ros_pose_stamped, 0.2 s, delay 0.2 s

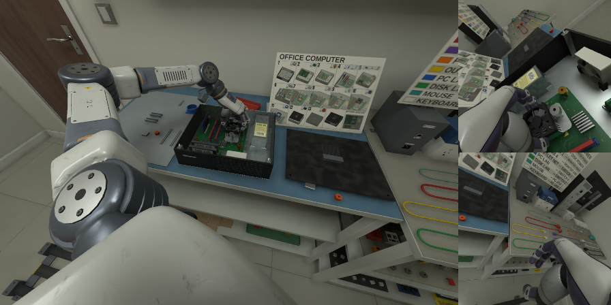R 423 -268 186, 0 0 -100, 100 0 0, 37, tips 15 20 124, 24 73 125, 6 73 125, -10 40 66, -22 39 60. L 503 429 62, 0 0 -100, -55 83 0, 54, tips 15 -12 124, 24 -80 125, 6 -81 125, -10 -43 56, -22 -42 50. Base. Head 45 48. Camera 105 56 507, 47 48 -74, 71 -70 0
right_pose: {position: {x: 0.4232, y: -0.2678, z: 0.1864}, orientation: {x: -0.707, y: -0.707, z: 0.002, w: 0.001}}
right_gripper: {position: 0.0374}
right_thumb: {thumb_x: 0.0145, thumb_y: 0.0204, thumb_z: 0.1240}
right_index: {index_x: 0.0239, index_y: 0.0726, index_z: 0.1252}
right_middle: {middle_x: 0.0064, middle_y: 0.0729, middle_z: 0.1251}
right_ring: {ring_x: -0.0099, ring_y: 0.0400, ring_z: 0.0660}
right_little: {little_x: -0.0216, little_y: 0.0390, little_z: 0.0596}
left_pose: {position: {x: 0.5028, y: 0.4292, z: 0.0625}, orientation: {x: 0.288, y: -0.958, z: 0.000, w: 0.001}}
left_gripper: {position: 0.0536}
left_thumb: {thumb_x: 0.0149, thumb_y: -0.0118, thumb_z: 0.1245}
left_index: {index_x: 0.0237, index_y: -0.0801, index_z: 0.1252}
left_middle: {middle_x: 0.0064, middle_y: -0.0807, middle_z: 0.1252}
left_ring: {ring_x: -0.0104, ring_y: -0.0425, ring_z: 0.0557}
left_little: {little_x: -0.0220, little_y: -0.0418, little_z: 0.0505}
base: {forward: 0.0000, left: 0.0000, turn_left: 0.000}
head: {pan: 0.789, tilt: 0.837}

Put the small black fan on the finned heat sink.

right_thumb: {thumb_x: 0.0146, thumb_y: 0.0203, thumb_z: 0.1240}
right_index: {index_x: 0.0237, index_y: 0.0728, index_z: 0.1250}
right_middle: {middle_x: 0.0064, middle_y: 0.0731, middle_z: 0.1252}
right_ring: {ring_x: -0.0100, ring_y: 0.0402, ring_z: 0.0655}
right_little: {little_x: -0.0213, little_y: 0.0391, little_z: 0.0593}
left_pose: {position: {x: 0.5029, y: 0.4292, z: 0.0624}, orientation: {x: 0.288, y: -0.958, z: 0.000, w: 0.001}}
left_gripper: {position: 0.0621}
left_thumb: {thumb_x: 0.0148, thumb_y: -0.0070, thumb_z: 0.1246}
left_index: {index_x: 0.0238, index_y: -0.0857, index_z: 0.1254}
left_middle: {middle_x: 0.0064, middle_y: -0.0863, middle_z: 0.1255}
left_ring: {ring_x: -0.0102, ring_y: -0.0424, ring_z: 0.0559}
left_little: {little_x: -0.0215, little_y: -0.0418, little_z: 0.0503}
base: {forward: 0.0000, left: -0.0001, turn_left: 0.000}
head: {pan: 0.787, tilt: 0.837}
